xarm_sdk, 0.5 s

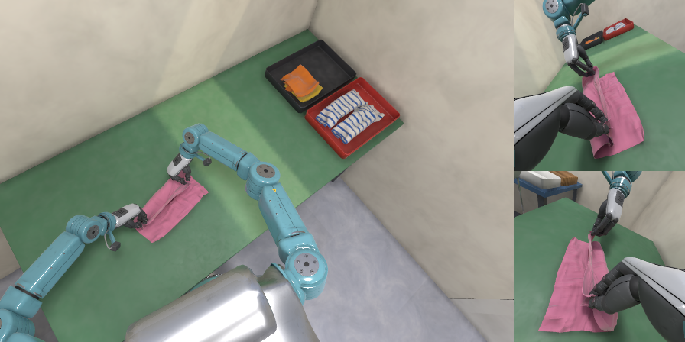R 542 -127 878, -25 -10 -96, 12 98 -13, 0, tips 14 37 125, 21 50 126, 4 50 126. L 465 76 878, -23 -11 -97, -53 85 3, 0, tips 15 -43 125, 21 -56 125, 4 -45 124. Base. Camera 124 -39 1939, 28 -30 -91, -51 -85 13
right.set_servo_cartesian([541.8, -127.0, 878.2, -172.4, -13.5, 171.5])
right.set_gripper_position(0)
right.move_thumb(13.8, 37.4, 125.3)
right.move_index(21.0, 50.4, 125.6)
right.move_middle(4.3, 49.9, 126.4)
left.set_servo_cartesian([464.9, 76.2, 877.7, 178.2, -15.0, -147.3])
left.set_gripper_position(0)
left.move_thumb(15.0, -42.6, 124.7)
left.move_index(20.9, -55.8, 125.1)
left.move_middle(4.4, -44.9, 123.8)
base.move(0.0, 0.0, 0.0)

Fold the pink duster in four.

right.set_servo_cartesian([501.4, -143.6, 849.6, -174.7, -9.4, 172.6])
right.move_thumb(16.3, 54.9, 119.5)
right.move_index(19.8, 38.6, 120.7)
right.move_middle(4.7, 43.6, 123.2)
left.set_servo_cartesian([423.7, 60.1, 848.8, 179.1, -10.3, -146.9])
left.move_thumb(16.1, -56.9, 119.7)
left.move_index(20.3, -48.7, 122.6)
left.move_middle(4.9, -42.7, 122.9)
base.move(0.0, -0.1, 0.0)
